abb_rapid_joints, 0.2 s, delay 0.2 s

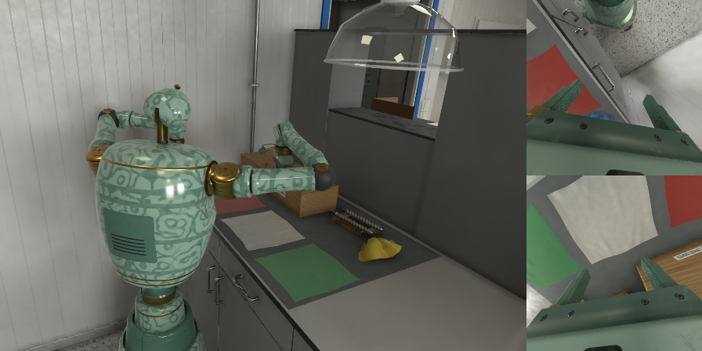R joints 122 80 -91 125 -125 135 -126, 357 -368 1109, 2 -2 -100, 84 54 1, 91. L joints 119 36 -98 119 -105 104 -131, 394 123 1070, 0 0 -100, 0 100 0, 110. Torso joints 316. Base. Camera -1015 -658 1644, 91 24 -34, 28 -96 5
T_ROB_R: MoveAbsJ [122.0,80.3,-90.8,124.8,-125.5,134.9,-126.4], vmax, fine, tool0;
T_ROB_R: g_MoveTo 91.0;
T_ROB_L: MoveAbsJ [119.5,36.3,-98.2,119.2,-105.0,103.6,-131.3], vmax, fine, tool0;
T_ROB_L: g_MoveTo 110.0;
Set_torso [316.3];
Set_base [0.0,0.0,0.0];

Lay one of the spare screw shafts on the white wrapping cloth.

T_ROB_R: MoveAbsJ [121.7,83.5,-91.7,117.9,-132.1,137.5,-124.7], vmax, fine, tool0;
T_ROB_R: g_MoveTo 87.0;
Set_base [0.0,-0.2,0.0];
